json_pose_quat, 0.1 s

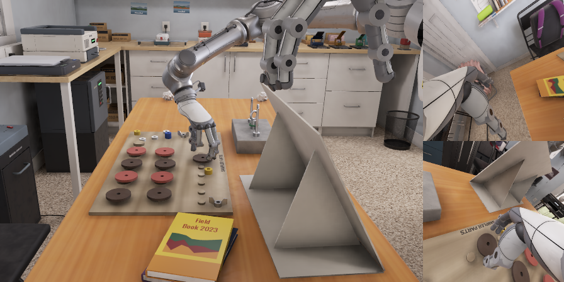R 584 -388 43, 0 0 -100, -35 94 0, 65, tips 12 10 134, 26 92 136, 7 91 136, -11 43 72. L 638 284 388, 0 0 -100, -100 0 0, 104, tips 9 10 133, 25 -112 135, 6 -113 135, -11 -113 131. Base. Camera 864 626 453, -27 -90 -34, -96 28 2
{"right": {"position": [0.584, -0.388, 0.043], "rotation": [0.001, 0.176, -0.984, -0.002], "gripper": 0.065, "thumb": [0.012, 0.010, 0.134], "index": [0.026, 0.092, 0.136], "middle": [0.007, 0.091, 0.136], "ring": [-0.011, 0.043, 0.072]}, "left": {"position": [0.638, 0.284, 0.388], "rotation": [0.001, 0.707, -0.707, -0.001], "gripper": 0.104, "thumb": [0.009, 0.010, 0.133], "index": [0.025, -0.112, 0.135], "middle": [0.006, -0.113, 0.135], "ring": [-0.011, -0.113, 0.131]}, "base": [0.000, 0.000, 0.000]}

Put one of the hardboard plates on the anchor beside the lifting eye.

{"right": {"position": [0.583, -0.388, 0.028], "rotation": [0.000, 0.176, -0.984, -0.001], "thumb": [0.012, 0.011, 0.134], "index": [0.026, 0.091, 0.136]}, "left": {"rotation": [0.000, 0.707, -0.707, -0.001]}}
